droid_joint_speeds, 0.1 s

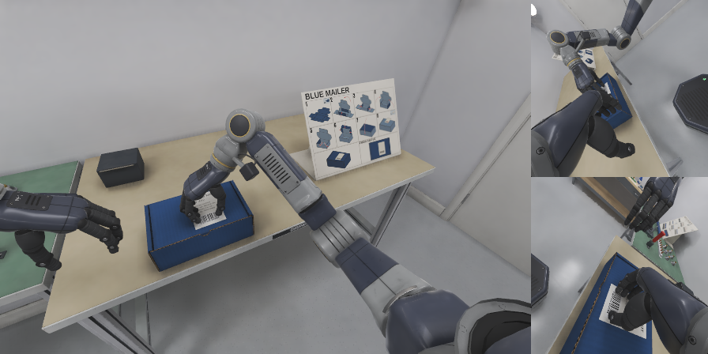R joints 4 67 -34 70 72 -102 -47, 505 21 953, 1 0 -100, -12 99 0, 36, tips 15 21 124, 21 72 125, 4 72 125, -12 73 122, -27 75 110. L joints 67 87 -61 99 117 -92 -40, 402 224 1022, 0 0 -100, -19 98 0, 70, tips 15 -4 125, 21 -89 126, 4 -89 125, -12 -90 122, -28 -91 108. Torso joints 488. Base. Camera 115 -21 1361, 76 -20 -62, -26 -97 0

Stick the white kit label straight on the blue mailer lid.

[0.00, 0.00, 0.00, 0.00, 0.00, 0.00, 0.00, 0.63, 0.000, 0.000, 0.000, 0.000, 0.000, 0.000, 0.000, 0.000, 0.000, 0.000, 0.000, 0.000, 0.000, 0.000, 0.000, 0.00, 0.00, 0.00, 0.00, 0.00, 0.00, 0.00, 0.27, 0.000, 0.000, 0.000, 0.000, 0.000, 0.000, 0.000, 0.000, 0.000, 0.000, 0.000, 0.000, 0.000, 0.000, 0.000, 0.000, 0.000, 0.000, 0.00]
